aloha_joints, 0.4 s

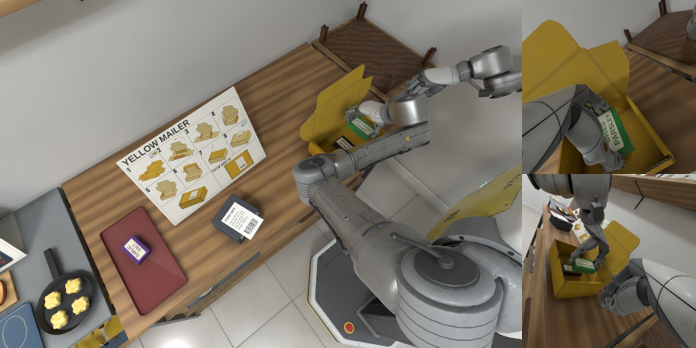R joints -5 90 -44 121 13 7 42, 436 -371 151, 21 22 -95, 64 70 31, 0, tips 18 47 134, 25 59 136, 7 55 135, -12 55 131. L joints 53 -2 -85 93 14 -100 102, 476 -201 103, 0 0 -100, -100 -2 0, 85, tips 10 0 134, 25 -103 137, 7 -101 136, -10 -101 132. Torso joints 836. Base. Camera 213 404 916, 37 -22 -90, -59 -80 -5
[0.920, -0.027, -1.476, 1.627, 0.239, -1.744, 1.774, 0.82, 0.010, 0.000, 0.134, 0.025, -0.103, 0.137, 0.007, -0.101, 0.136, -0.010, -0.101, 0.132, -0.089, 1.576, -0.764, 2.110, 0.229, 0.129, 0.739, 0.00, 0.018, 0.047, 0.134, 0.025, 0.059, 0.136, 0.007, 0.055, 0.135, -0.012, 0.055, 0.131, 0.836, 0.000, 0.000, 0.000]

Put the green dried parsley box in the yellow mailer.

[0.989, -0.030, -1.660, 1.502, 0.320, -1.568, 1.941, 0.68, 0.001, -0.022, 0.134, 0.025, -0.103, 0.137, 0.007, -0.091, 0.136, -0.011, -0.096, 0.133, -0.091, 1.578, -0.761, 2.112, 0.229, 0.129, 0.739, 0.00, 0.018, 0.051, 0.133, 0.025, 0.056, 0.135, 0.006, 0.053, 0.134, -0.012, 0.056, 0.132, 0.836, 0.000, 0.000, 0.000]
